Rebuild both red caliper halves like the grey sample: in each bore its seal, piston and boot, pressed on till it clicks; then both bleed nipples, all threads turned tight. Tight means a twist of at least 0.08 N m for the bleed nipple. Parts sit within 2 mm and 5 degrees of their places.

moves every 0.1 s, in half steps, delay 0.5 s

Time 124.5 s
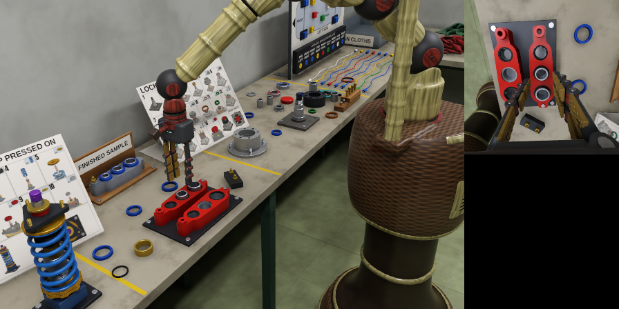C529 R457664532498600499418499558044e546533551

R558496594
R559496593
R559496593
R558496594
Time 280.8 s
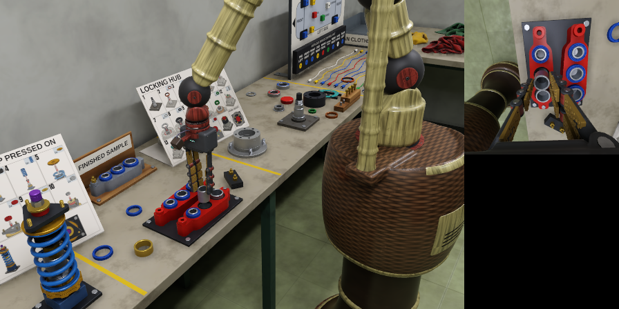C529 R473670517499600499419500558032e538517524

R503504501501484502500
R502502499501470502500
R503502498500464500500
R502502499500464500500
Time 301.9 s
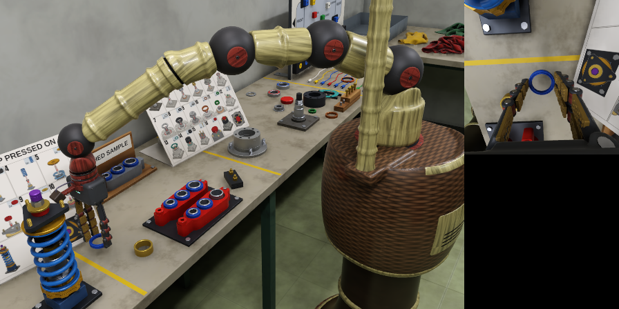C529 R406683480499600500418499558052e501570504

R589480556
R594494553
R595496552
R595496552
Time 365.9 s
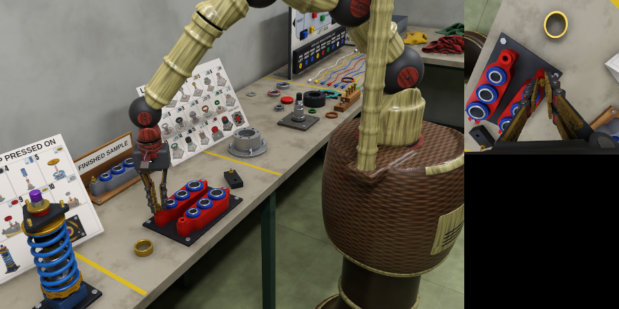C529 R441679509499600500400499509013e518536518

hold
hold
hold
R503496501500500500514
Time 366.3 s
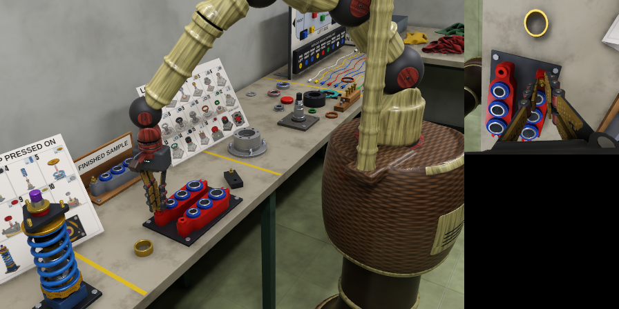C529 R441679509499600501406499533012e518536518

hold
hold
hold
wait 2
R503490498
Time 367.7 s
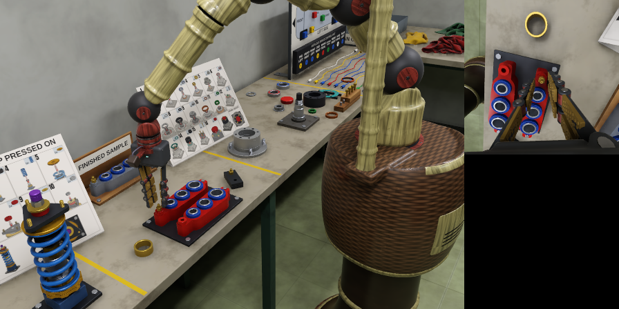C529 R441672509499600500406499533026e520532519

hold
R519494519501490502500
R536496539500478500500
R549496557500470500500
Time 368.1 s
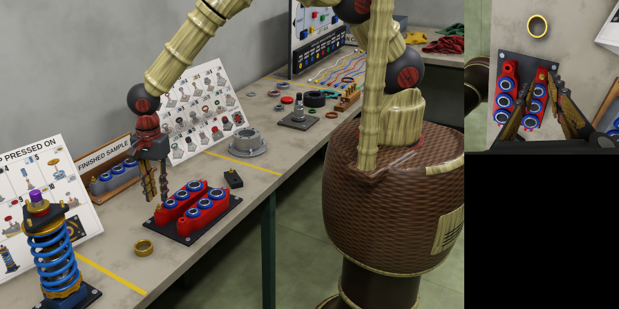C529 R441670509499600500406499533026e521531519

R556496564500466500500
R558496568500462500500
R560498566500462500500
R558498568500462500500
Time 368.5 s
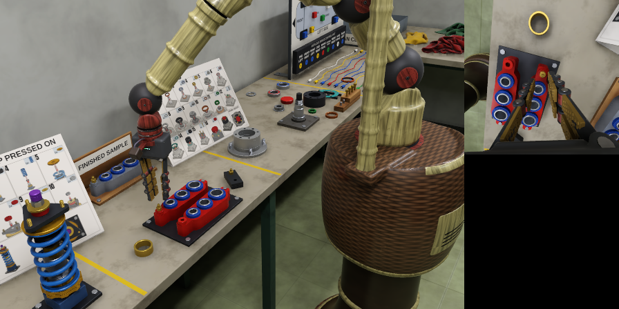C529 R444670513499600500403499525026e523529521

R560496566502462499500
R558496568502462499500
R558496568502462499500
R560498566502462499500
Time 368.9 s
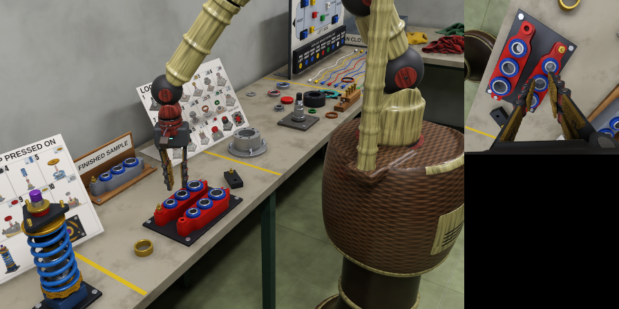C529 R456670527498600500400498498026e529523529

R560496566502462499500
R560496566502464499500
R558498568502464499500
R557504566502462499500
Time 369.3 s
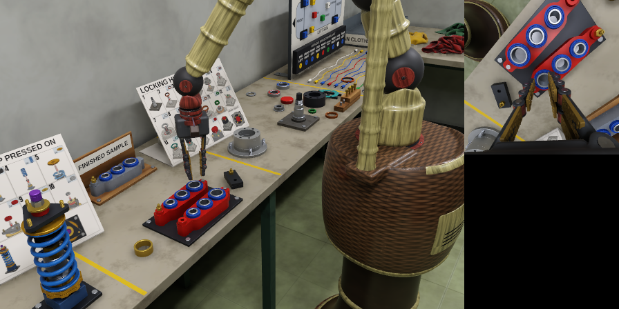C529 R469670542498600500405498470026e536519536

R555510562502462499500
R545522550502468499500
R531528535502474499500
R516524518502484499500
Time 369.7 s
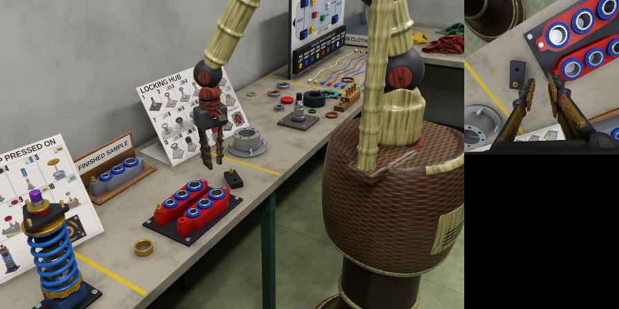C529 R481670557498600500417498445026e542515544

R508512505501492502500
R504504500
hold
hold
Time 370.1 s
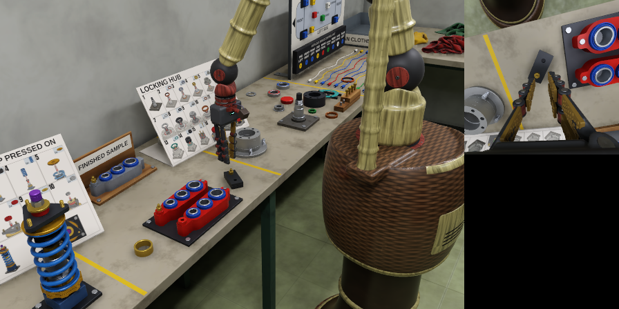C529 R491675568499600500433499426026e544517551

hold
R502496499
Re483502503
R502496499
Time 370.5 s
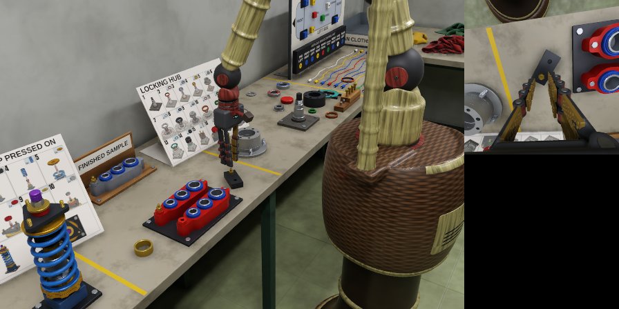C529 R491677569498600500436499424026e543518552

hold
R500496500
hold
hold
R503528501
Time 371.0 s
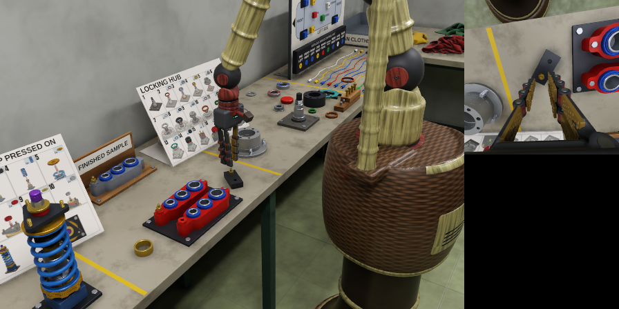C529 R491677569498600500435499424026e543517552

R503556501
R503550501
R503522501500500500500
R504504500
hold
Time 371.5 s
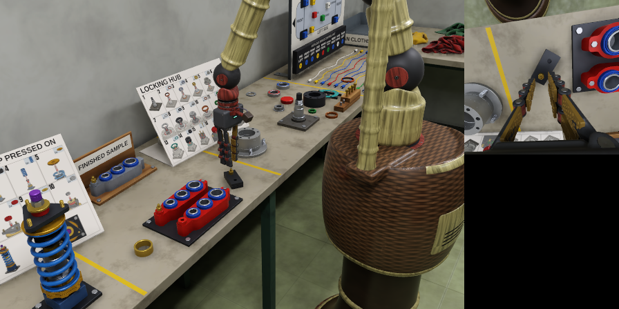C529 R491678569498600500435499424026e541519552

hold
R500496500500500500481
hold
hold
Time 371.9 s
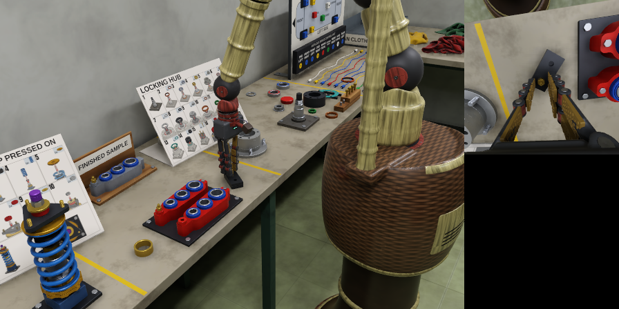C529 R491687569499600500435499424026e537524554

hold
hold
hold
hold
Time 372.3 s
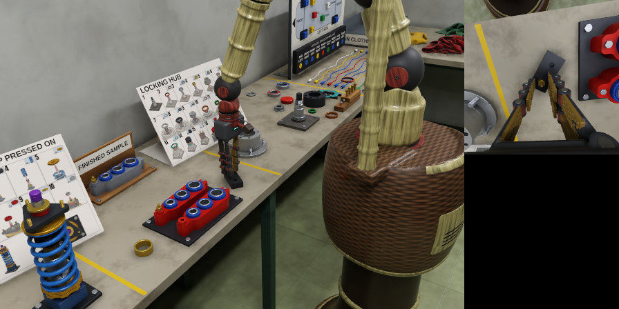C529 R491687569499600500435499424026e537524554

hold
hold
hold
hold
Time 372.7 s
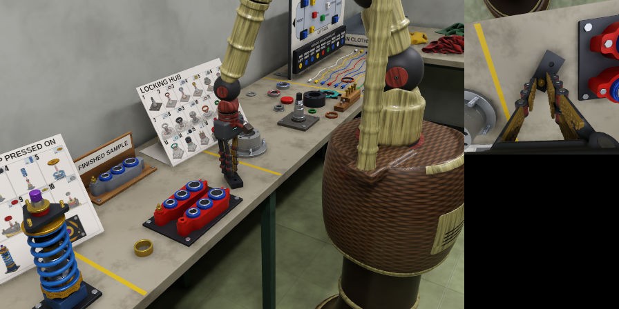C529 R491687569499600500435499424014e537524554

R504486500
R504472500
R502452499
R502442499
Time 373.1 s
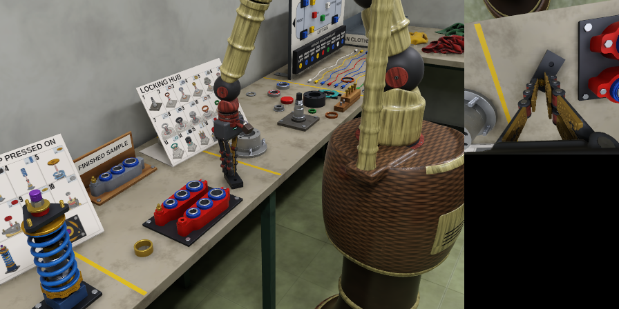C529 R491687569499600500435499424013e537524554

R504460500
hold
R500498500
hold
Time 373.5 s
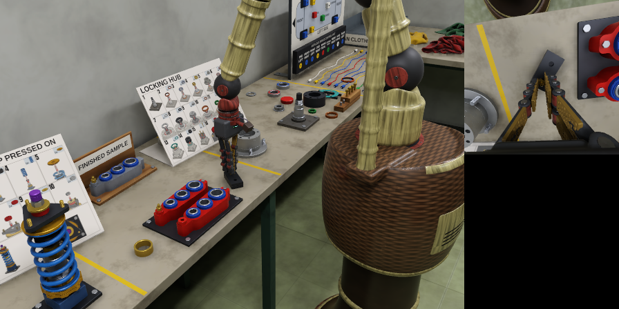C529 R491683569498600500435499424012e540520553

hold
R504496500
R506496501
hold
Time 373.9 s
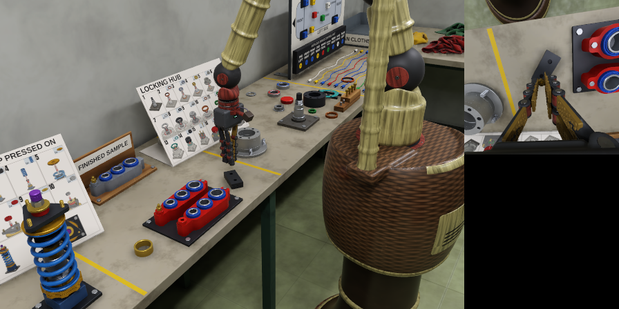C529 R491677569499600500435499424012e543517552

hold
hold
R499472491500490500500
R492450476500480500500
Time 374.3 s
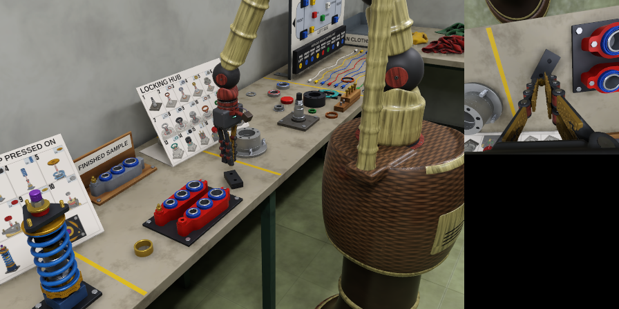C529 R491677569499600500435499424012e543517552

R482450452500474500500
R475466429500468500500
R465480416500466500500
R461490414500466500500
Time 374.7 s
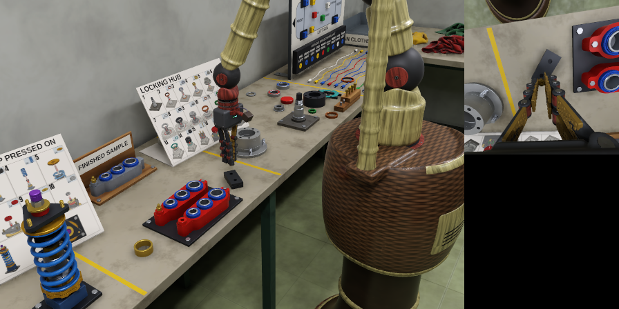C529 R491675569499600500438499422012e544516551

R463496413500464500500
R464498412498464501500
R465498413498466501500
R464496414498466501500
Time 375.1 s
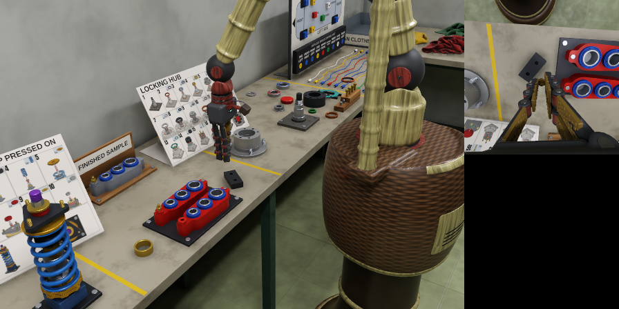C529 R485668555499600501457500410012e545512542

R463496413498466501500
R463496413498466501500
R464498412498466501500
R464498412498466501500
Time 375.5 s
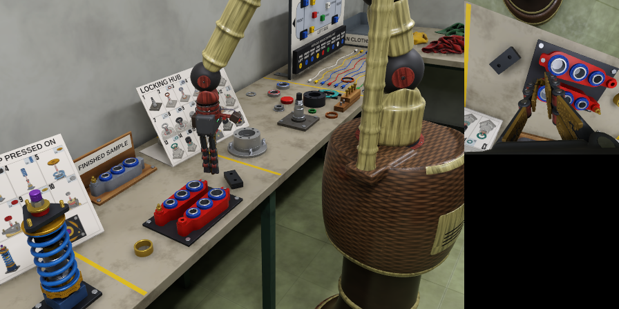C529 R476668536499600501482501402012e541514532

R463500413498466501500
R466504418498466501500
R473514437498472501500
R485520460498474501500
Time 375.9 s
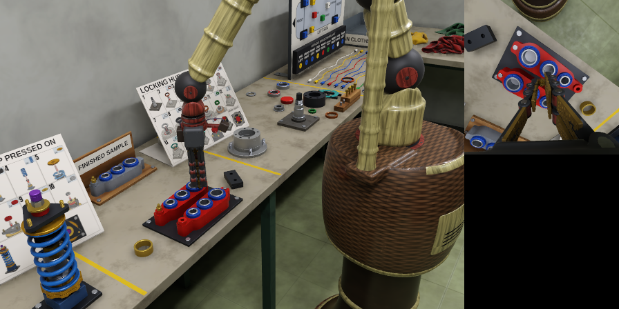C529 R468668516499600501508501400012e536518523

R494512483498446501500
R500500496500414500500
R503494501500400500500
R504496500500398500500
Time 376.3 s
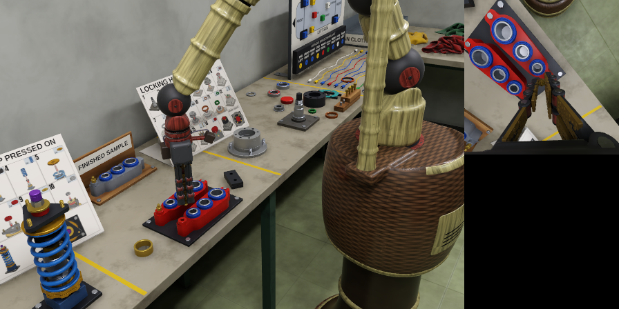C529 R460670499499600501532501405012e531523514

R502498499500398500500
R502496499501398502500
R503496501501398502500
R503496501500396500500
